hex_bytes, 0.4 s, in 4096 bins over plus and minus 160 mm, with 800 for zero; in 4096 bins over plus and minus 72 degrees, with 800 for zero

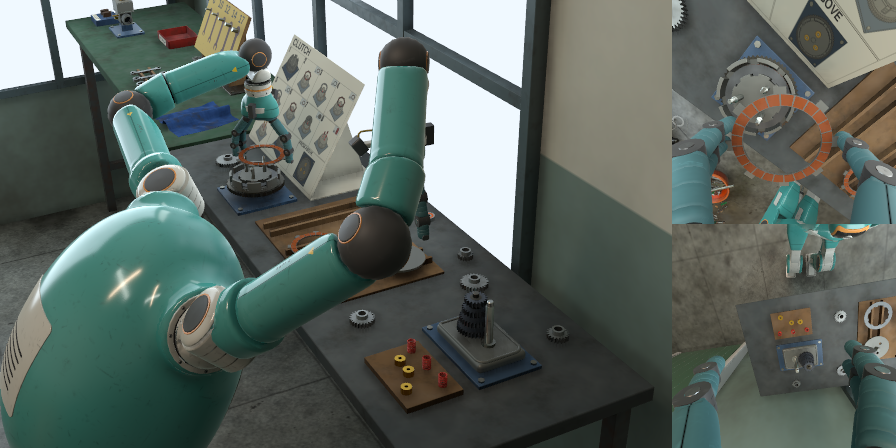R 79 709 1323, 0 100 0, -33 0 95, 126, tips 0 -75 146, 12 74 147, -12 74 147. L -201 937 2038, 1 100 0, 91 -1 -42, 112, tips 0 65 146, 12 -59 149, -12 -67 146. Base. Camera 1070, -2 49 87, 100 4 0

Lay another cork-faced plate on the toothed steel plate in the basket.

80080080080080080000080080080080080080080080080095B61389E8008008003BD800800800800800800800800800800800800
